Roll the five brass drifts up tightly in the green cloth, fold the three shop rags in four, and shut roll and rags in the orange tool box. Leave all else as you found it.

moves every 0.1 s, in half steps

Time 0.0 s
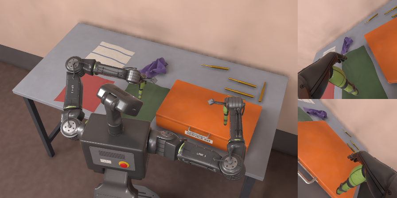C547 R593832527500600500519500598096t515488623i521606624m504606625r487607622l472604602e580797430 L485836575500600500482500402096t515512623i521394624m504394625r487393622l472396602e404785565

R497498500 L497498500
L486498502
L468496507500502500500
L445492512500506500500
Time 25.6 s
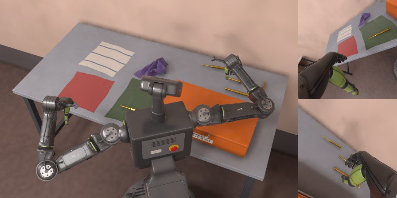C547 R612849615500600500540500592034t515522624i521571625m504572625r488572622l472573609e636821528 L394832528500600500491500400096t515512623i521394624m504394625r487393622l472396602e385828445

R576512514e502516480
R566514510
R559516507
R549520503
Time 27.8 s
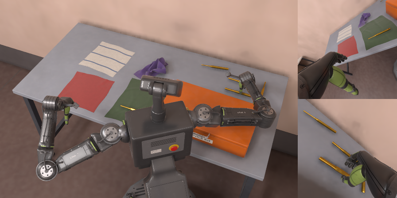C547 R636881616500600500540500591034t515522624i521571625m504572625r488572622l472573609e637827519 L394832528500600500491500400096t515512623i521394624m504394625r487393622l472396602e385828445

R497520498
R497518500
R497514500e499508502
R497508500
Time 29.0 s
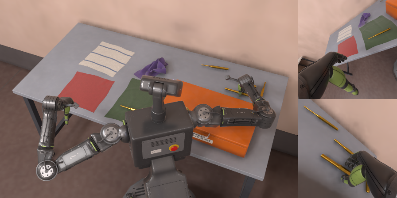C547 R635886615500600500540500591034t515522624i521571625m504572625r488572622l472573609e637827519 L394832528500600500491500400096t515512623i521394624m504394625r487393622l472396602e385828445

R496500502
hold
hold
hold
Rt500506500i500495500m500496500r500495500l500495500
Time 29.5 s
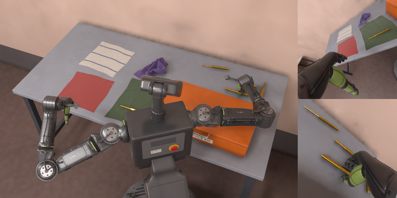C547 R635886615500600500540500591034t515522624i521571625m504571625r488572622l472573609e637827519 L394832528500600500491500400096t515512623i521394624m504394625r487393622l472396602e385828445

hold
Ri500494500m500496500r500495500l500495500
Rt500505500i500494500m500496500r500495500l500495500
Rt500504500i500494500m500496500r500495500l500494500
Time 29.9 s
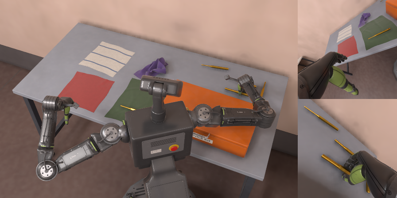C547 R635886615500600500540500591020t515529624i521564626m504566625r488565622l472566610e637827519 L394832528500600500491500400096t515512623i521394624m504394625r487393622l472396602e385828445

Rt500504500i500494500m500496500r500495500l500494500
Rt500504500i500494500m500495500r500495500l501494500
Rt500504500i500498500m500496500r500495500l501494500
Rt500505500i499500499m500495500r500495500l500494500
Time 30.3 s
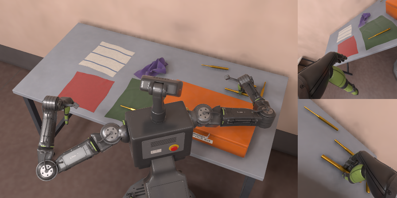C547 R635886616500600500540500591012t515533625i522560626m504561625r488558622l473559610e637827519 L394832528500600500491500400096t515512623i521394624m504394625r487393622l472396602e385828445

Rt500499500m500495500r500495500l500494500
Rt500502499i500498499m500501500
Rt501510497i500494499m500499499r500498499l500500499
Rt502518495i500491498m500498499r500498499
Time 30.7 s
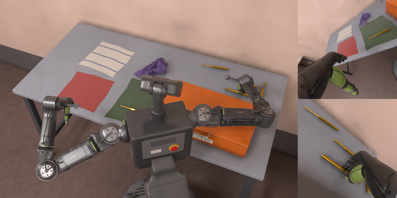C547 R635886615500600500540500592010t515534624i521559625m504560625r487556622l472555609e637827519 L394832528500600500491500400096t515512623i521394624m504394625r487393622l472396602e385828445

Rt501513496i499493498l500502500
Rm500498499r500498499
Rt500508497i500494498
Rt500507498i500495498m500499499
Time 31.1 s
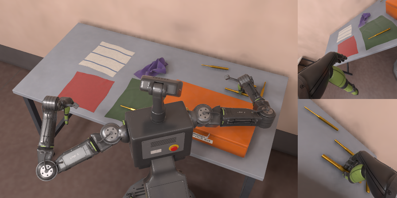C547 R635886615500600500540500592009t515535624i521559625m504559625r487556621l472556609e637827519 L394832528500600500491500400096t515512623i521394624m504394625r487393622l472396602e385828445

Rr500499500
hold
R499490502
R500472500
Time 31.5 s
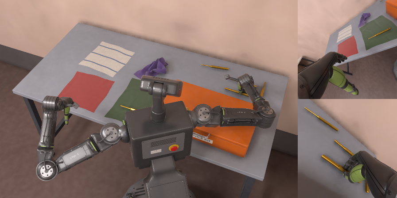C547 R635884615500600500540500591003t515539623i521556624m504559624r487555622l472556609e637827519 L394832528500600500491500400096t515512623i521394624m504394625r487393622l472396602e385828445

R500448500t501505499
R498426503t501502499i500499500r501499500
R490410503499498502500t501503499i500499500m500499500
R480402501496498502500t500499502i500500502m500497501r500496500l500497500
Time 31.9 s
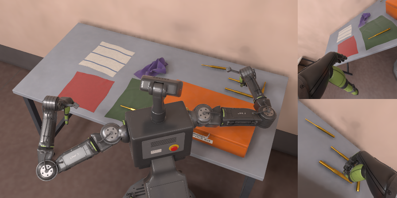C547 R635871615500600500540500592000t516542622i521554624m504558624r488554622l472556609e637827518 L394832528500600500491500400096t515512623i521394624m504394625r487393622l472396602e385828445

R468404500494500501500m500497501e499490526
R456412501494500501500t499500502i500498501m500496501e498488530
R450430499494500501500t500503500i500495500m500495500e497486532
R452460498494500501500t500504499i500497499m500499499
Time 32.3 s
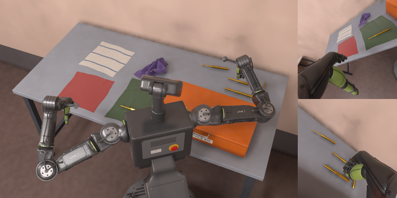C547 R625851615499600496540504592000t515542625i521553626m504553626r487551621l472553609e637824524 L394832528500600500491500400096t515512623i521394624m504394625r487393622l472396602e385828445

R473484500t501512496i500492497m500497498
R492496501t502520492i499488495m500495498
R499500502t502515495i499493497m500497499
Rt502505499i500499500m500500501
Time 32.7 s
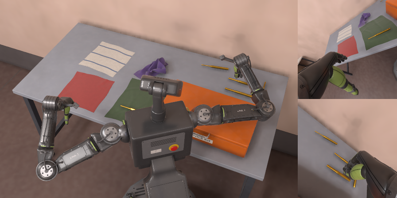C547 R623850615498600495540505592000t513543624i521550625m504551624r487551621l472553609e637823526 L394832528500600500491500400096t515512623i521394624m504394625r487393622l472396602e385828445

R499498502t502503499i501500500
Rt501503499
R502502501t501501499i500501500m500501500r500502500l500501500
R504510501t501493500i501508501m500508501r500509501l499507501
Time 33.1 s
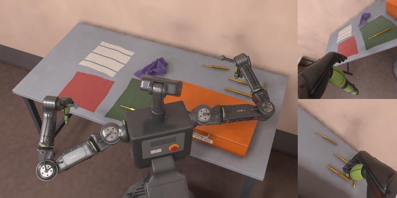C547 R623851615498600495540505592000t514541624i521550626m504552625r487552621l472554609e637823526 L394832528500600500491500400096t515512623i521394624m504394625r487393622l472396602e385828445

R509520501501500498500t501484500i501517502m500516501r500513500l499513501
R513530502t501481500i502521501m500514500r500515500l500514500
R516536502503500500500i499517500m500512500l501513499
R518538503i499509498m500506499r500509500
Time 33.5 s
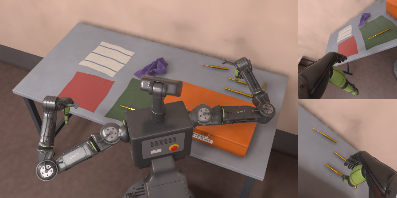C547 R626858615499600497540504592032t515523624i522571627m504569626r487568622l472570610e637825523 L394832528500600500491500400096t515512623i521394624m504394625r487393622l472396602e385828445

R518536503t500498500l501505499
R518536503503500500500i499500499
R519536501
R517536500
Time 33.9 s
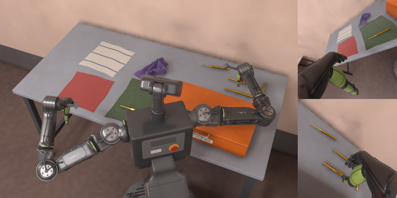C547 R630866615499600498540502592035t515522625i521572626m504571625r487572622l473573609e637826520 L394832528500600500491500400096t515512623i521394624m504394625r487393622l472396602e385828445

R516536502501502498500e499510494
R518538503503502500500
R515534503503500500500
R513530502
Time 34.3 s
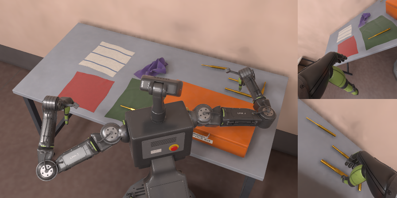C547 R634874615500600499540501592035t515522625i521572626m504571625r487572622l473573609e637827519 L394832528500600500491500400096t515512623i521394624m504394625r487393622l472396602e385828445

R510524502503500500500
R509518501
R504510501
hold
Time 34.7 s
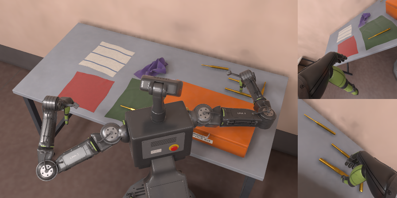C547 R636877615500600500540500591035t515522625i521572626m504571625r487572622l473573609e637827518 L394832528500600500491500400096t515512623i521394624m504394625r487393622l472396602e385828445

hold
hold
R499506502
R499512502
R499518502
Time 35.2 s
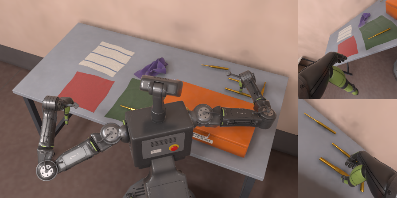C547 R636879615500600500540500591035t515522625i521572626m504571625r487572622l473573609e637827518 L394832528500600500491500400096t515512623i521394624m504394625r487393622l472396602e385828445

R499522502
R498526499
R497526500500502500500
R499522502
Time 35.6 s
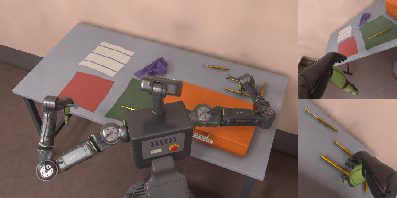C547 R635884615500600500541500591035t515522625i521572626m504571625r487572622l473573609e637827518 L394832528500600500491500400096t515512623i521394624m504394625r487393622l472396602e385828445

R499518502e499506502
R499514502
R499510502
hold
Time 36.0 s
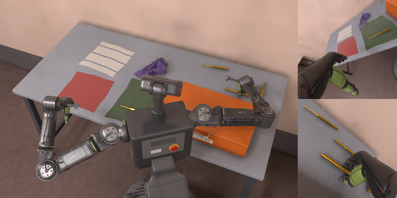C547 R635887615500600500541500591034t515522624i521572626m504571625r487572622l473573609e637828518 L394832528500600500491500400096t515512623i521394624m504394625r487393622l472396602e385828445

hold
Rt501501500
hold
Rt501506500i500493500m500496501r500495500l500495500
hold
Ri500493500m500495500r500495500l500495500
Rt500505500i500493500m500494500r500495500l500495500
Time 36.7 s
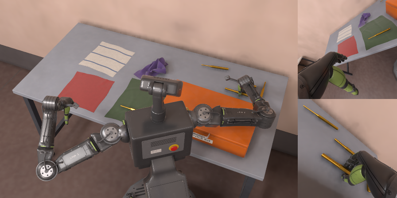C547 R635887615500600500541500591024t515527625i521565626m504567626r487567622l473569609e637828518 L394832528500600500491500400096t515512623i521394624m504394625r487393622l472396602e385828445

Rt500505500i500493500m500494500r500495500l500495500
R500502500i500493499m500494500r500495500l500496500
Rt500505500i500492499m500494500r500495500l500496500
Rt499505500i500498499m500494500r500495500l500496500
